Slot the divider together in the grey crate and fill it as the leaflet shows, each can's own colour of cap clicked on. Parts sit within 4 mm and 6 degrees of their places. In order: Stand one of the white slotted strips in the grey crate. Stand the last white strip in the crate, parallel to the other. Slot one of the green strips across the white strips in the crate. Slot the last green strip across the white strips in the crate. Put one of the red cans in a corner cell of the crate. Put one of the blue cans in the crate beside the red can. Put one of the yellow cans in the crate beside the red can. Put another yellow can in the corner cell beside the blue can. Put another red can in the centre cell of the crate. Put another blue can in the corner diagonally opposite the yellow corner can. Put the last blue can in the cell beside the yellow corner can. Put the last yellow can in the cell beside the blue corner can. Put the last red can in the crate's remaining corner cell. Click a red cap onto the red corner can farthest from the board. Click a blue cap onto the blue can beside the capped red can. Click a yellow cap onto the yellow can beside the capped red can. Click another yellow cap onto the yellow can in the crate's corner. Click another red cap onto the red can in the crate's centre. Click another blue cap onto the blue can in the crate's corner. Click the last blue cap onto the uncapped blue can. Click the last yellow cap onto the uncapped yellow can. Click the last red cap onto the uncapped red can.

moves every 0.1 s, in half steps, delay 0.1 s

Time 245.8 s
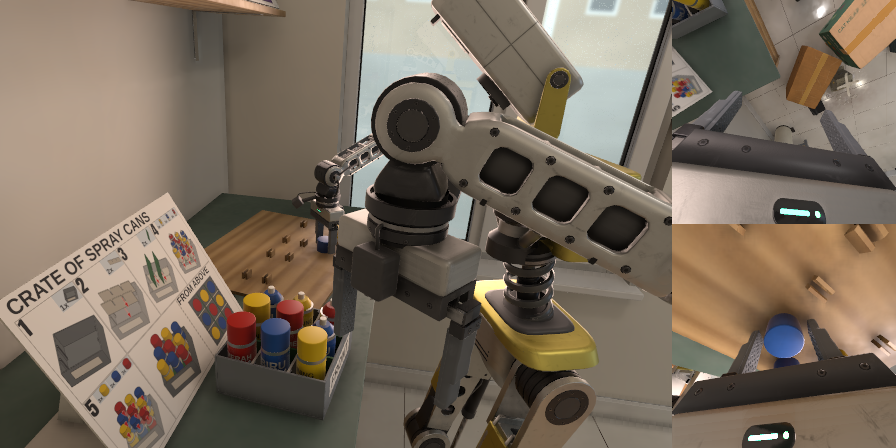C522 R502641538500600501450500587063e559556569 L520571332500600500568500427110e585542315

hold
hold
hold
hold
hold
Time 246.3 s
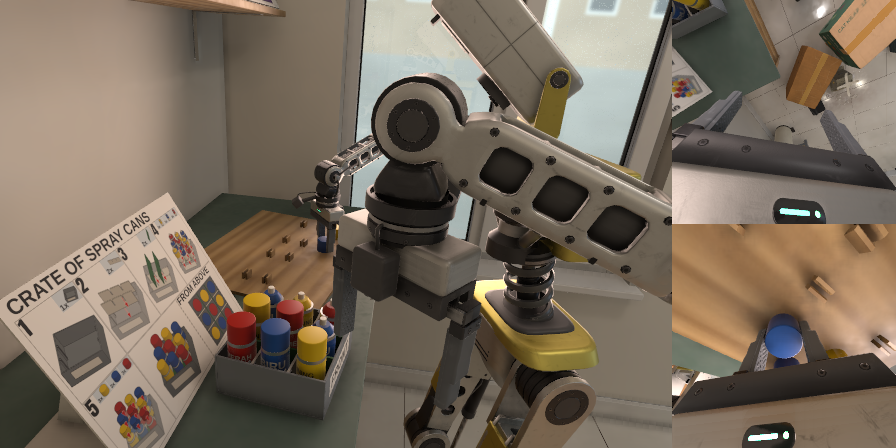C522 R502641538500600501450500587043e559556569 L520571332500600500568500427110e585542315

R500482500
R500464497
R497444479
R490434457
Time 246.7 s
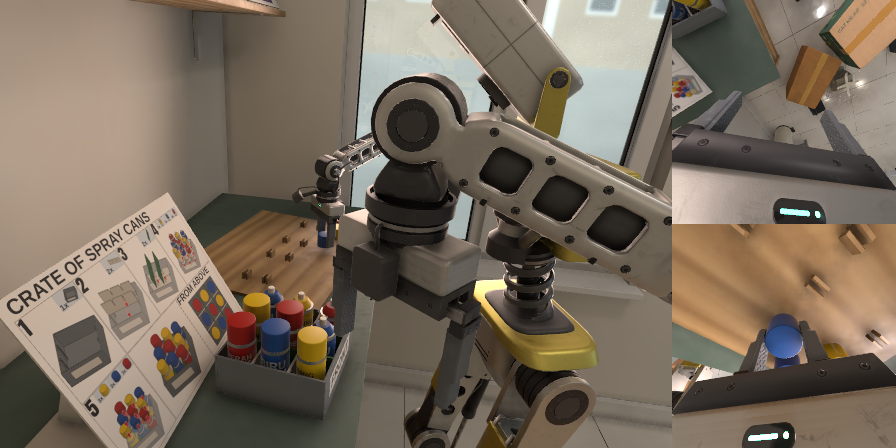C522 R502634536500600500450500587043e561556570 L520571332500600500568500427110e585542315

R484444430
R480464411e436480479 Le500502500
R478476404e423474470
R478478404
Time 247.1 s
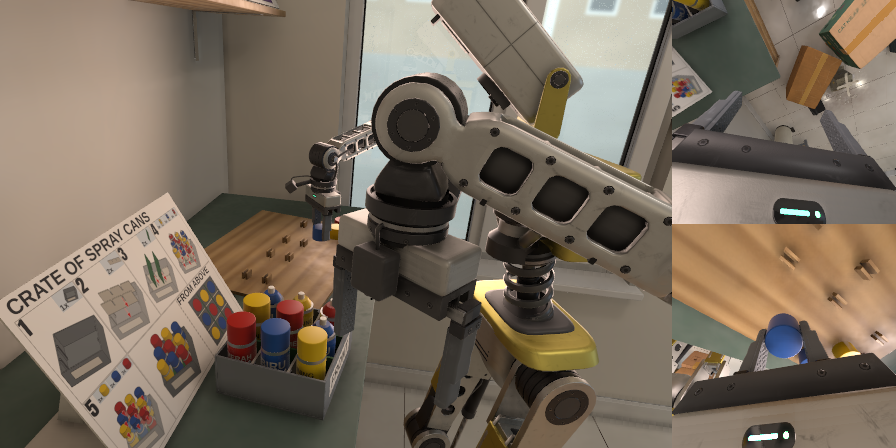C522 R498625521500600501450499587043e553554567 L520571332500600500568500427110e585542315

R479480402
R478480401
R478480401
R479480402e429478435
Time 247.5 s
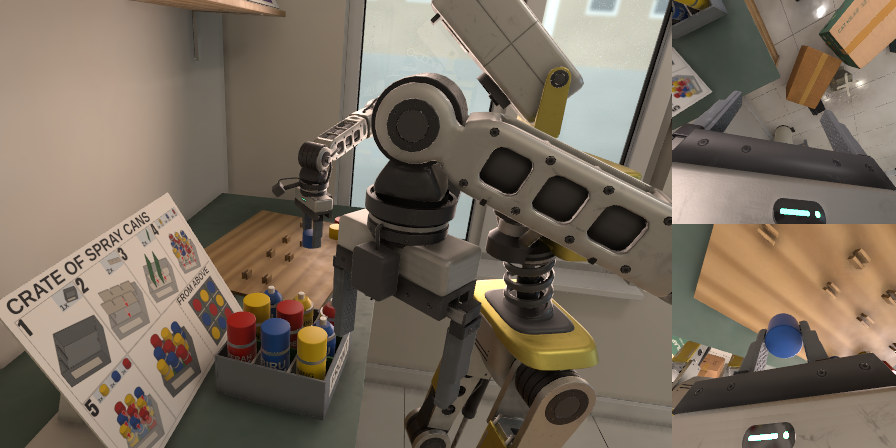C522 R493620497501600501450499587043e531548555 L520571332500600500568500427110e585542315

R479480402e435480432
R478480401e438482425
R479480402
R477478402
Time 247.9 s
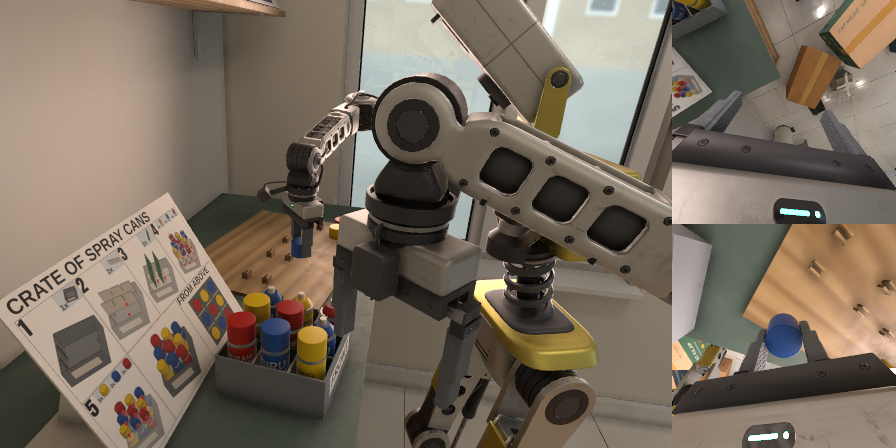C522 R488615475501600501450500587043e517544538 L520571332500600500568500427110e585542315

R479480402
R479480402
R479480402
R478480404
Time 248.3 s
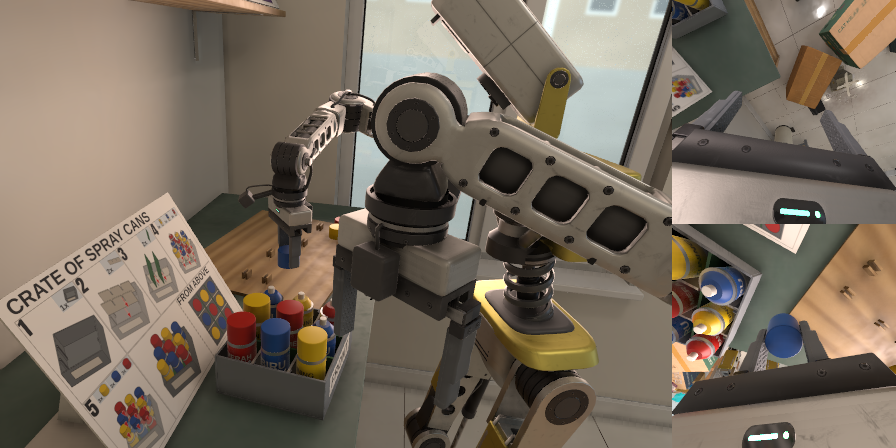C522 R483611456501600501450500587043e510543524 L520571332500600500568500427110e585542315

R480482408
R482484420
R486486443
R492490464
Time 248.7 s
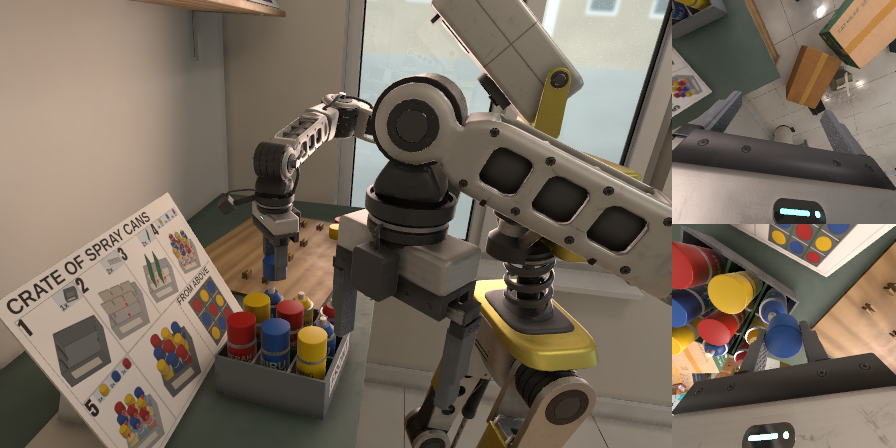C522 R479608437501600501450500587043e506543504 L520571332500600500568500427110e585542315

R496496483
hold
hold
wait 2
R500514500
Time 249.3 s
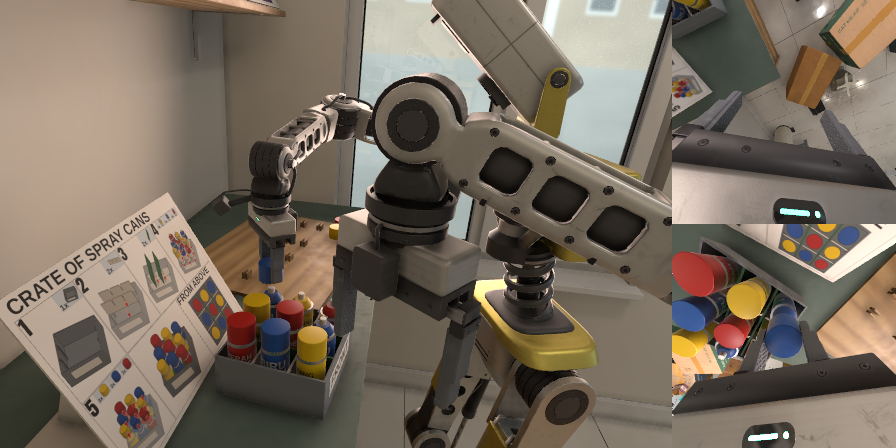C522 R478607434500600501450500587043e505543500 L520571332500600500568500427110e585542315

R499530502e498510499
R499540502e498514499
R500542500e498516499
R501536498
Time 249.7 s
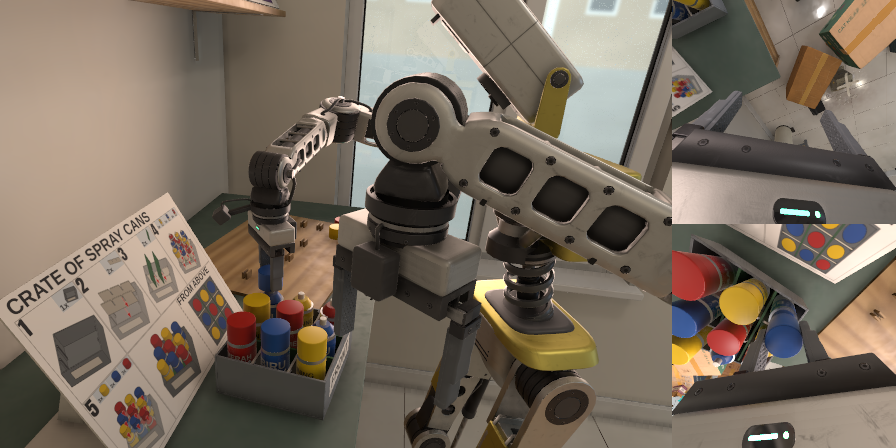C522 R478613434501600501450500587043e505546499 L520571332500600500568500427110e585542315

R500524500
R498518499
R500516500
R500522500
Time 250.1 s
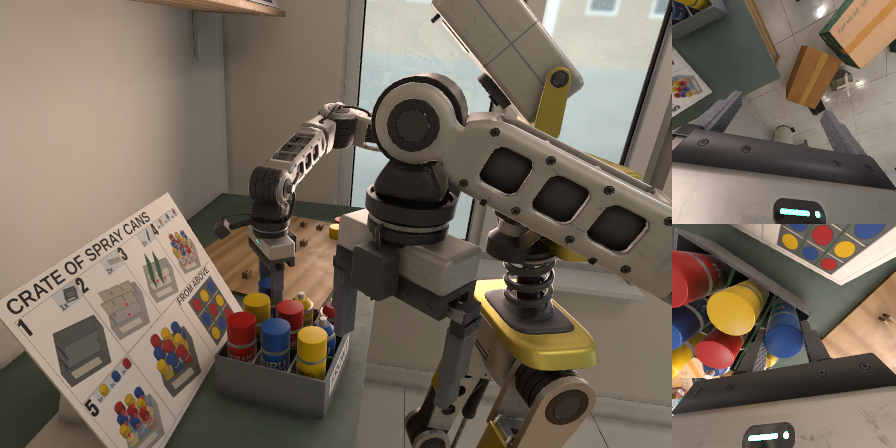C522 R478618434500600501450500587045e505547498 L520570332500600500568500427110e585542315

R499526502
R499528502498500499500
R499530502
hold
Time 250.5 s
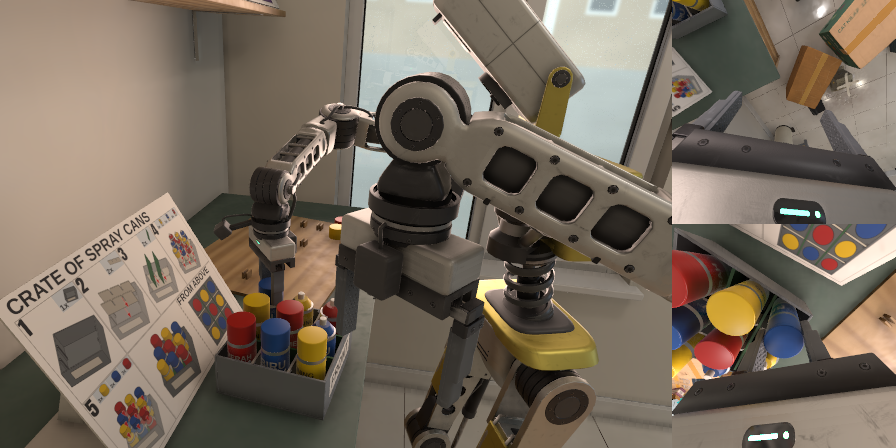C522 R478618434500600500450500587046e505548499 L520570332500600500568500427110e585542315

hold
R499522502
R499516502
R499510502
R499506502
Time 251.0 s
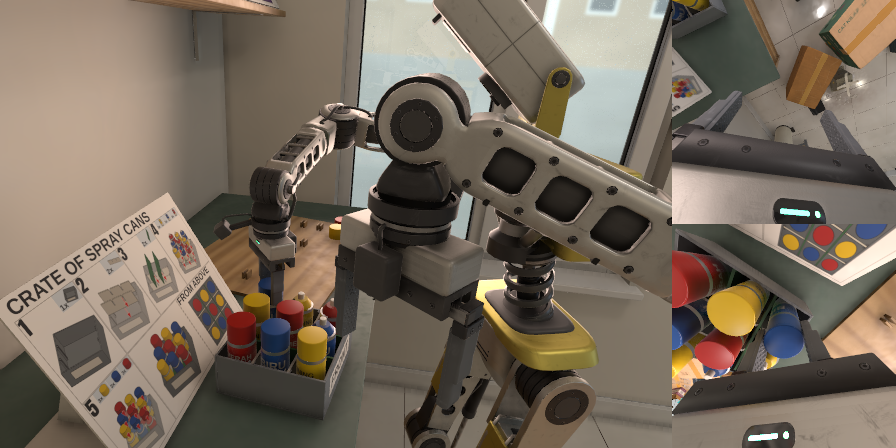C522 R478618434500600500450500587046e505548499 L520571332500600500569500427110e585542315

R499504502
hold
hold
R502504501500500500510
hold
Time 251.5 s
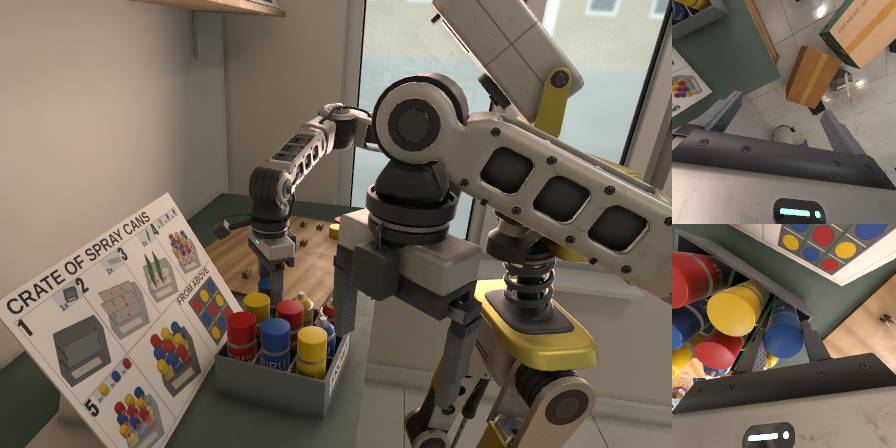C522 R478618434501600500450501587046e505548499 L520570332500600500569500427110e585542315

hold
hold
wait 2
R500484500
R500464503500500500507
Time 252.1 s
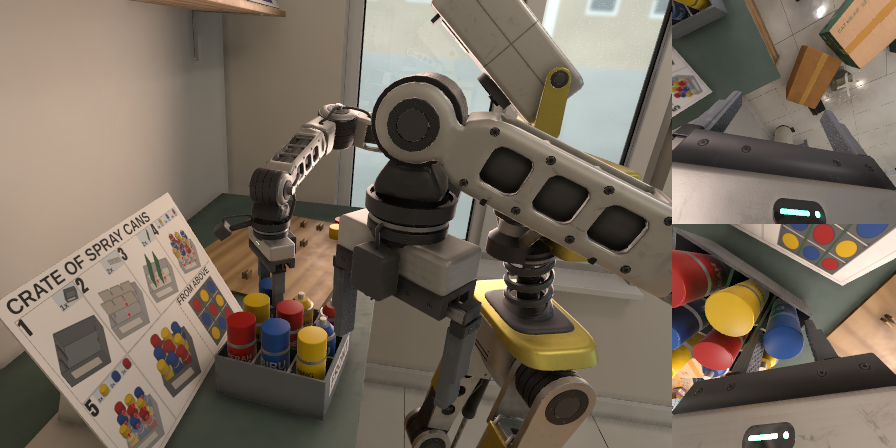C522 R478618434501600500450501587056e505548499 L520570332500600500568500427110e585542315

R507446519
R515440540
R523464568
R531496589
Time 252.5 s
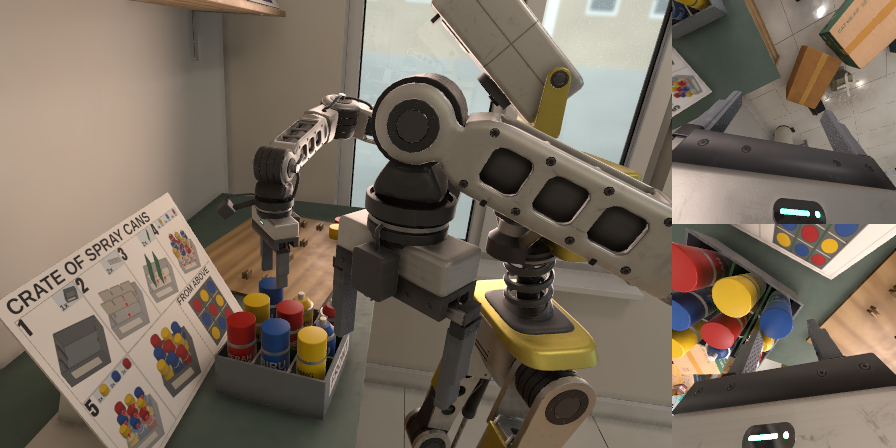C522 R481607440500600499450501587063e507541510 L520571332500600500568500427110e585542315

R535514597
R535518597
R536520595
R536520595e543504585
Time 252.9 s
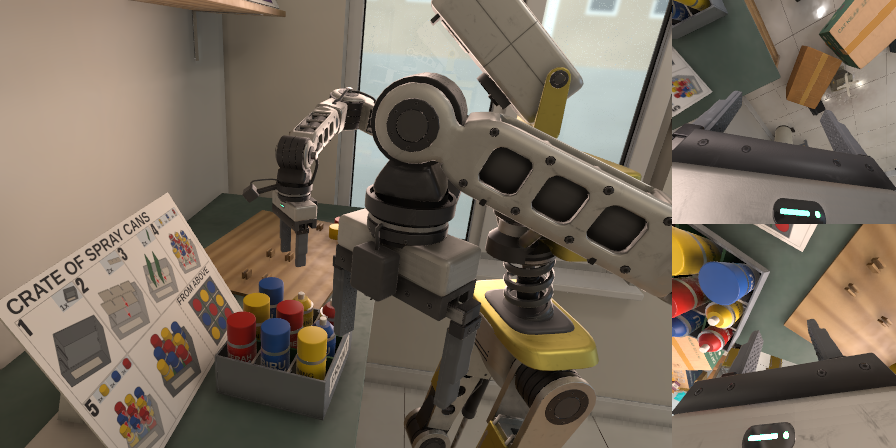C522 R487609458500600499450501587063e511542526 L520571332500600500568500427110e585542315

R533520596
R533520596
R535520597
R535518597
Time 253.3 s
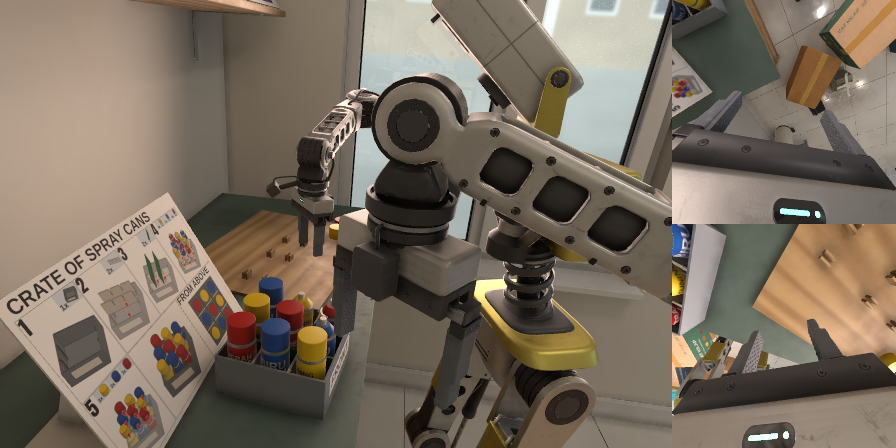C522 R496614482500600499450501587063e527545550 L520571332500600500568500427110e585542315

R535518597503500500500
R535518594
R535520594
R535520597
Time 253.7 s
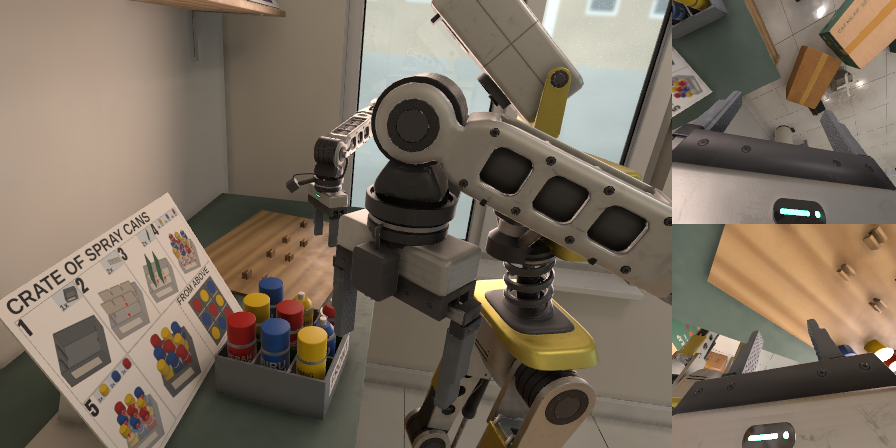C522 R503617501500600500450500587063e540549561 L520571332500600500568500427110e585542315

R535518597500500500500
R536518595
R535520594
R532522594e594526511
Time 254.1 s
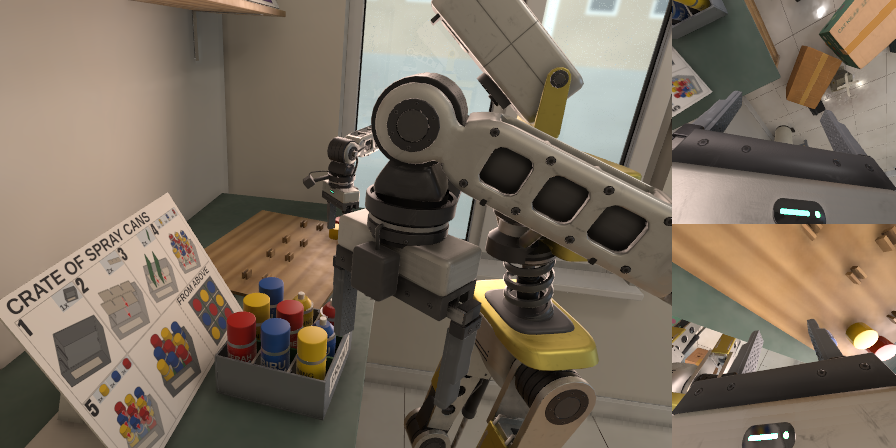C522 R511621522500600500450500587063e564555570 L520571332500600500568500427110e585542315

R530524587e585526506
R528526575e569522500
R519524551
R509520529
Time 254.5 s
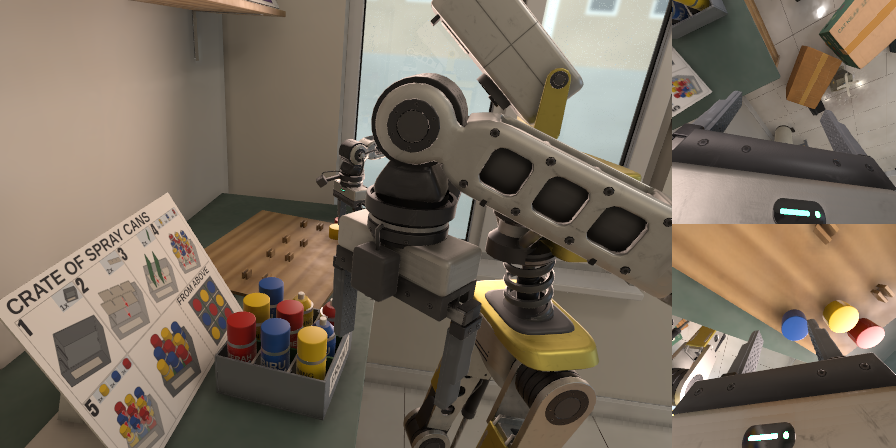C522 R518627541500600500450500587063e582561572 L520571332500600500568500427110e585542315

R505512512
R500504503
hold
hold
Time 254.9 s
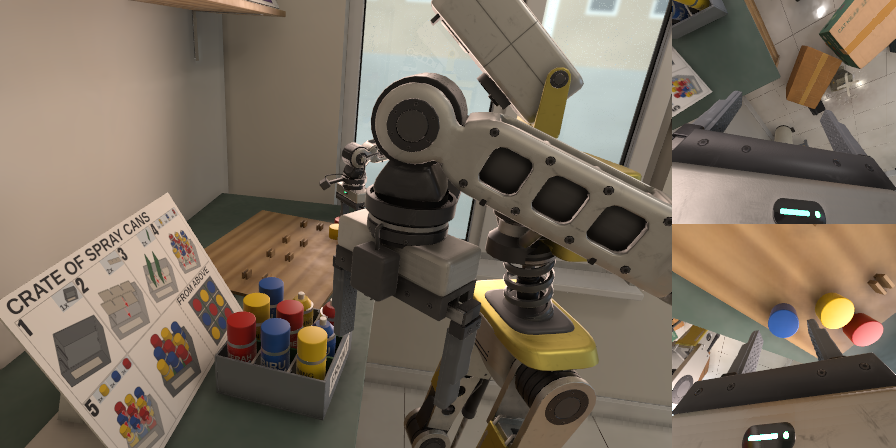C522 R519630545500600500450500587063e585561572 L520571332500600500568500427110e585542315

R500500500
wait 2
R501512498
R501526498
R500540500
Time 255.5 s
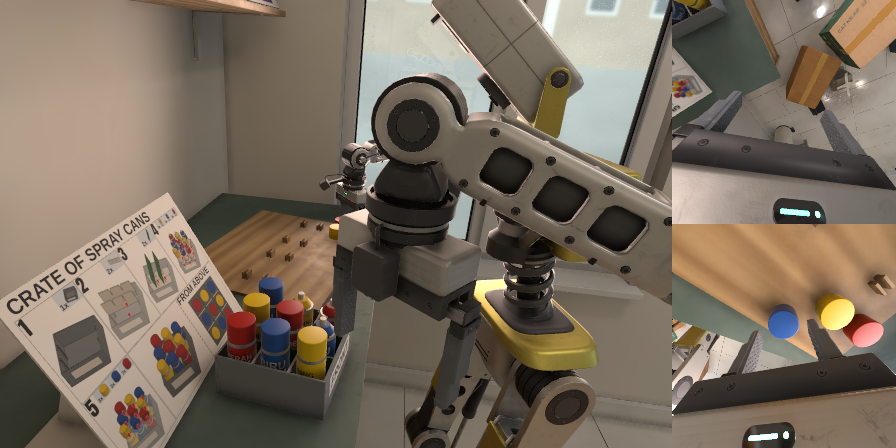C522 R520631545500600500450500587063e584560572 L520571332500600500568500427110e585542315

R500548500
R502540501
R501524498
R500510500
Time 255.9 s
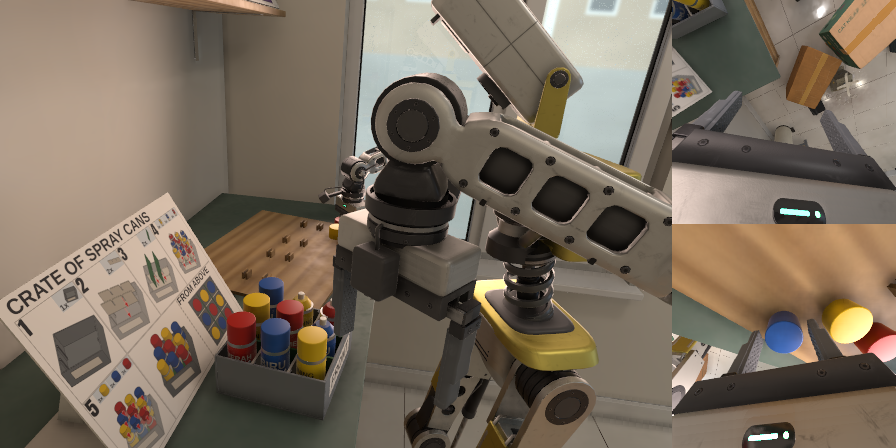C522 R520640545500600500450500587063e581560572 L520571332500600500568500427110e585542315

hold
hold
R500500500500500500468
hold
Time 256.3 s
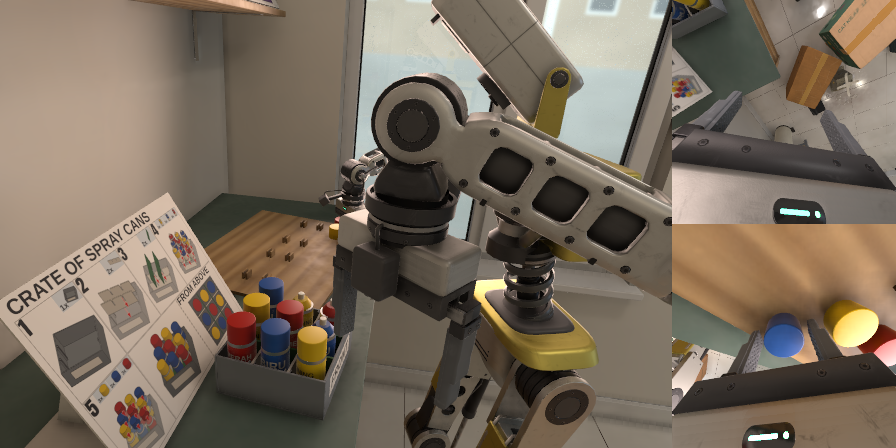C522 R520641545500600500450500587063e581559572 L520571332500600500568500427110e585542315

hold
hold
hold
hold
R500482500500500500490
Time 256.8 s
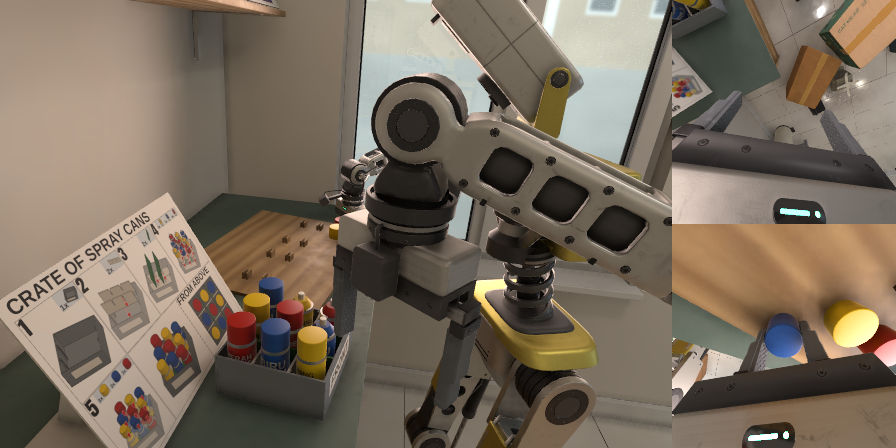C522 R520641545500600500450500587042e581559572 L520571332500600500568500427110e585542315

R498462496
R498442475
R497432449500500500500
R492446424
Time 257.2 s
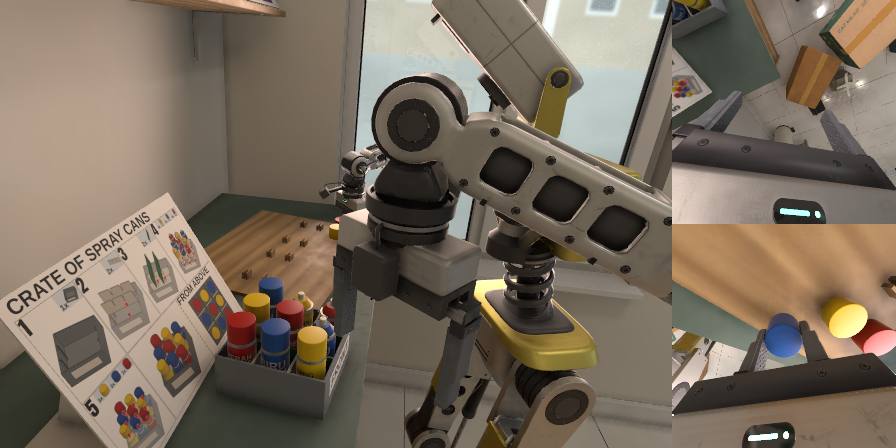C522 R519633542500600500450500587042e582559572 L520571332500600500568500427110e585542315

R489468406
R489478397
R489480394
R489480394
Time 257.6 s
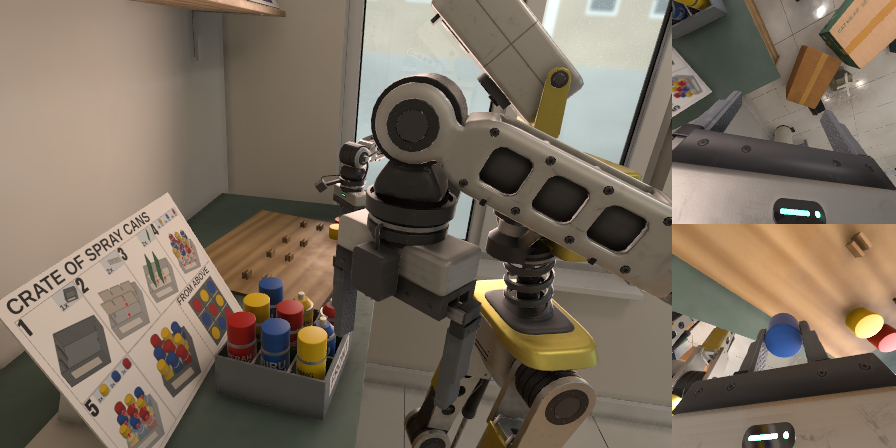C522 R517624523500600501450499587042e569557571 L520571332500600500568500427110e585542315

R490482396
R490482396e392468453
R489480394e391464439
R489480394e397468429
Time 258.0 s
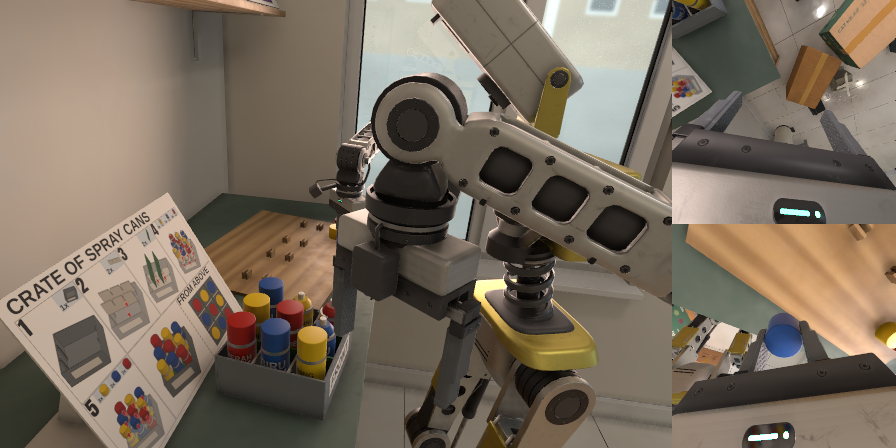C522 R515620500500600501450500587042e545551564 L520570332500600500568500427110e585542315

R490480396
R490480396
R489480394
R487480396
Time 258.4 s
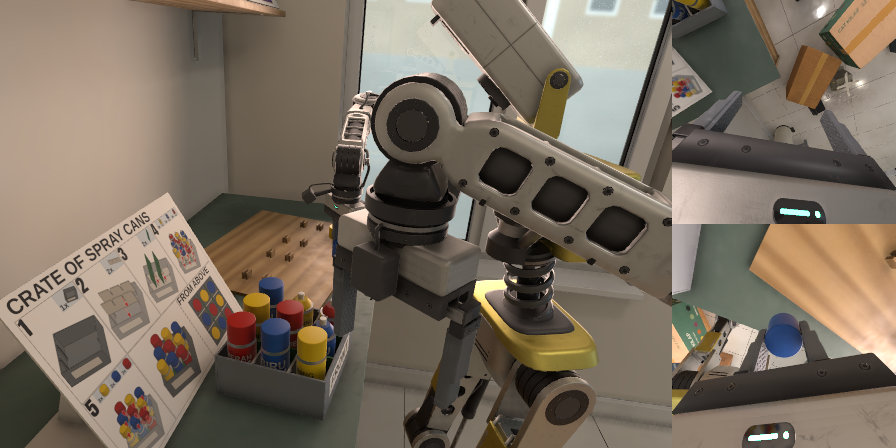C522 R512615474500600501450499587042e519544541 L520570332500600500568500427110e584542315

R489480397e447484403
R490480396e457482401
R490480396e465488400
R489480394e473492400
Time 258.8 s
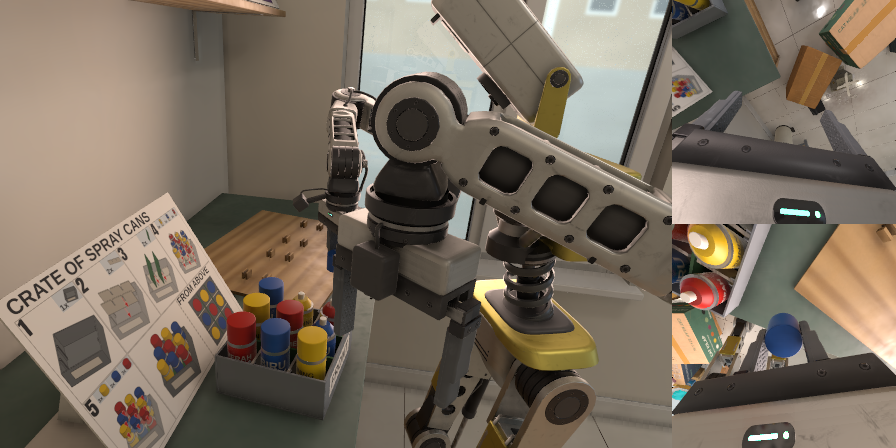C522 R509611451500600501450500587042e509541518 L520571332500600500568500427110e585542315

R487482396e482492399
R489482397
R489484397
R489490403
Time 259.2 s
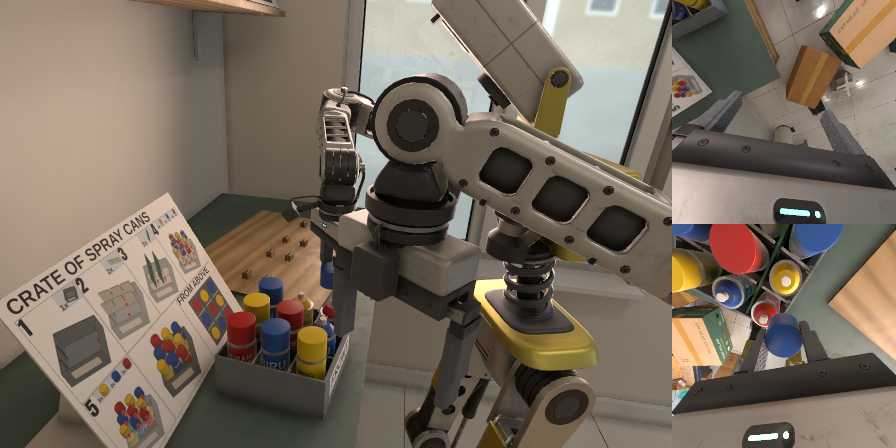C522 R507607431500600501450500587042e506540501 L520571332500600500568500427110e585542315

R492496416
R495502442
R495510469
R495508488
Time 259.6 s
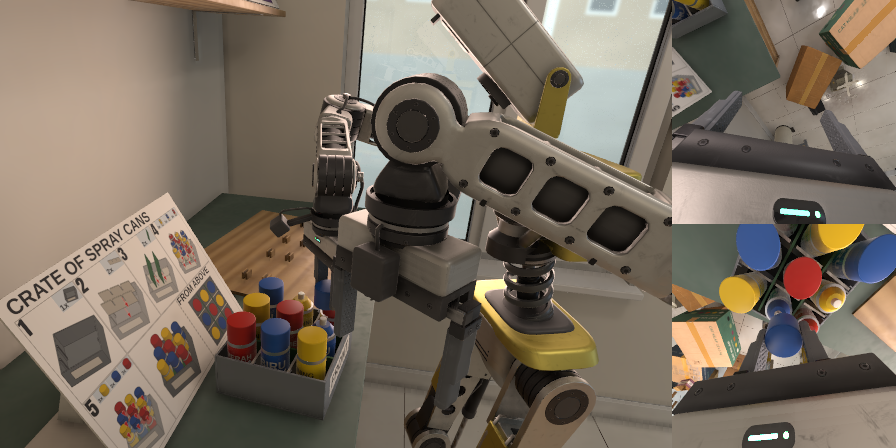C522 R505606412500600501450500587042e507541484 L520571332500600500568500427110e585542315

hold
hold
hold
hold
R499514502
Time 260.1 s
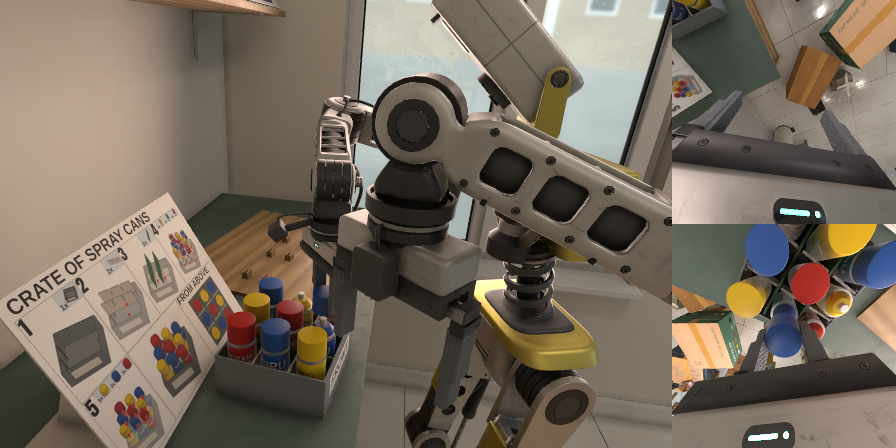C522 R505607411500600500450500587042e507542482 L520571332500600500568500427110e585542315

R496528502
R497538500
R500542500
R500536500
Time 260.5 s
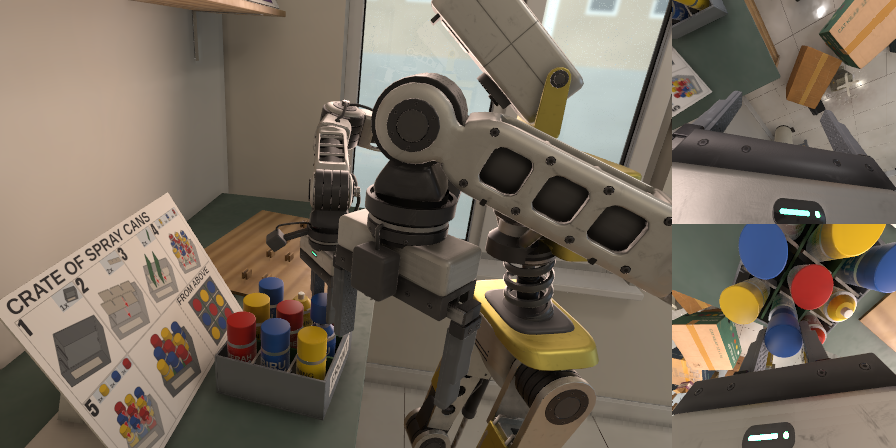C522 R504613411500600500450500587043e507546482 L520571332500600500568500427110e585542315

R500526500
R500518500
R500516500
R502522501
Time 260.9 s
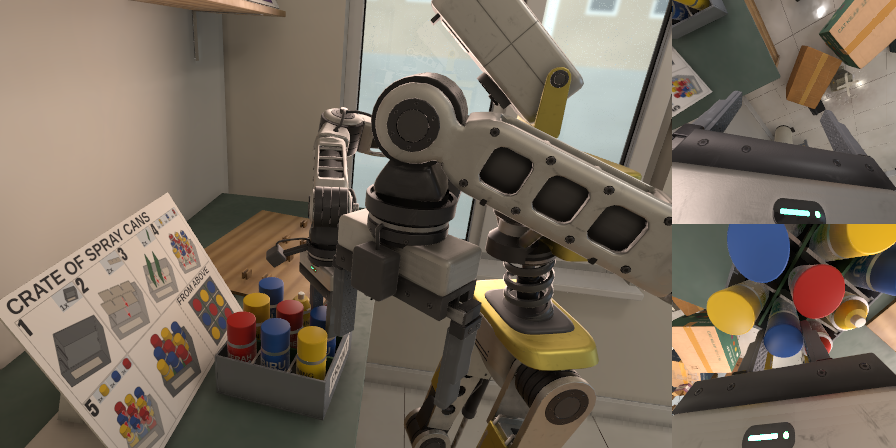C522 R504618411500600500450500587045e507548481 L520570332500600500568500427110e585542315

R502526501
R502528501
R502530501
hold
hold
